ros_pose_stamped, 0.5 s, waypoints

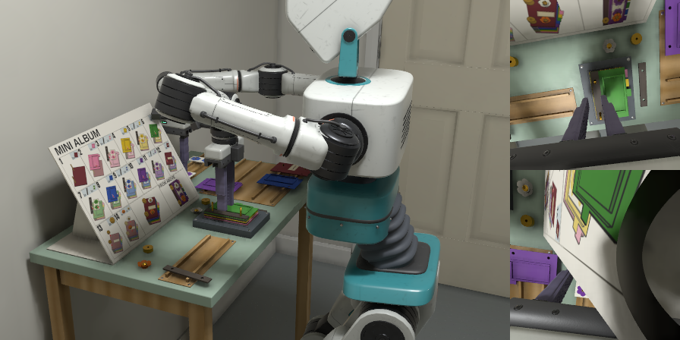R 622 -203 38, 1 0 -100, 100 -9 1, 79. L 361 19 60, 0 0 -100, -9 -100 0, 26. Base. Camera -188 1409 728, 30 -88 -36, -95 -32 0
right_pose: {position: {x: 0.6219, y: -0.2032, z: 0.0380}, orientation: {x: 0.737, y: 0.676, z: 0.002, w: 0.003}}
right_gripper: {position: 0.0794}
left_pose: {position: {x: 0.3607, y: 0.0192, z: 0.0603}, orientation: {x: 0.999, y: -0.046, z: -0.001, w: 0.000}}
left_gripper: {position: 0.0262}
base: {forward: 0.0000, left: 0.0000, turn_left: 0.000}

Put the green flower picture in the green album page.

right_pose: {position: {x: 0.5333, y: -0.1911, z: 0.0780}, orientation: {x: 0.734, y: 0.679, z: 0.001, w: 0.003}}
right_gripper: {position: 0.0772}
left_pose: {position: {x: 0.3569, y: 0.1235, z: 0.0703}, orientation: {x: 0.999, y: -0.044, z: -0.001, w: 0.000}}
left_gripper: {position: 0.0323}
base: {forward: 0.0001, left: 0.0001, turn_left: 0.000}
